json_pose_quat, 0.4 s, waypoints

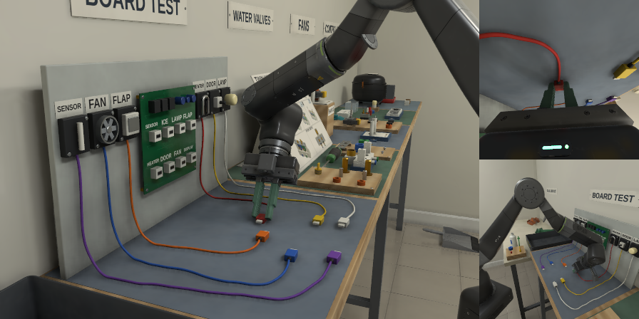R 399 -421 896, 35 46 -82, -79 61 0, 17. Camera 713 402 1230, -30 -92 -24, -95 30 1
{"arm": {"position": [0.399, -0.421, 0.896], "rotation": [0.270, -0.422, 0.855, 0.136], "gripper": 0.017}}

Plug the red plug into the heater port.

{"arm": {"position": [0.417, -0.410, 0.957], "rotation": [0.288, -0.268, 0.915, 0.084], "gripper": 0.000}}
